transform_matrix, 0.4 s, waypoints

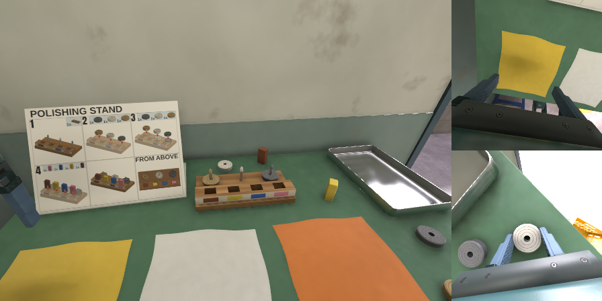R 346 -666 17, 29 -18 -94, -51 -86 1, 54. L 368 333 209, -1 0 -100, 1 -100 0, 110. Base. Head -6 31. Camera 119 -9 467, 85 -9 -52, -10 -99 0
right matrix: 0.811 -0.507 0.290 0.346 -0.474 -0.862 -0.180 -0.666 0.342 0.008 -0.940 0.017; gripper: 0.054
left matrix: 1.000 0.007 -0.006 0.368 0.007 -1.000 -0.001 0.333 -0.006 0.001 -1.000 0.209; gripper: 0.110
base: 0.000 0.000 0.000
head: -0.101 0.549

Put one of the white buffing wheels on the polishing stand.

right matrix: 0.811 -0.507 0.291 0.347 -0.474 -0.862 -0.180 -0.664 0.342 0.008 -0.940 0.072; gripper: 0.048
left matrix: 1.000 0.007 -0.006 0.368 0.007 -1.000 -0.001 0.332 -0.006 0.001 -1.000 0.209
head: -0.100 0.551
